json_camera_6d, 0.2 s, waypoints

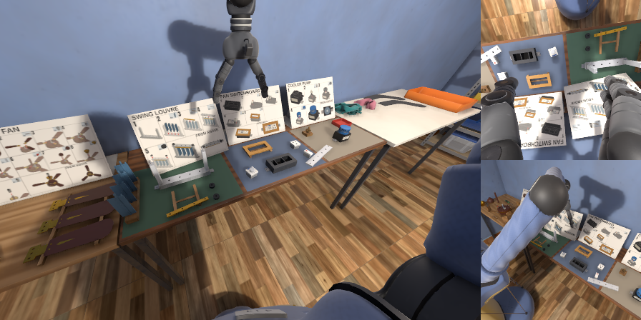R 1 -236 575, 0 75 66, -97 15 -17, 152, tips 0 -92 177, 15 90 178, -15 90 178. Base. Camera 589, 0 -75 -66
{"arm": {"position": [0.001, -0.236, 0.575], "rotation": [0.226, 0.642, -0.733, -0.974, 0.148, -0.171], "gripper": 0.152, "thumb": [0.000, -0.092, 0.177], "index": [0.015, 0.090, 0.178], "middle": [-0.015, 0.090, 0.178]}, "base": [0.000, 0.000, 0.000]}

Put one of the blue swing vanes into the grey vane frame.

{"arm": {"position": [0.001, -0.235, 0.574], "rotation": [0.226, 0.642, -0.733, -0.974, 0.148, -0.171], "gripper": 0.152, "thumb": [0.000, -0.092, 0.177], "index": [0.015, 0.090, 0.178], "middle": [-0.015, 0.090, 0.178]}, "base": [0.012, 0.051, -0.060]}
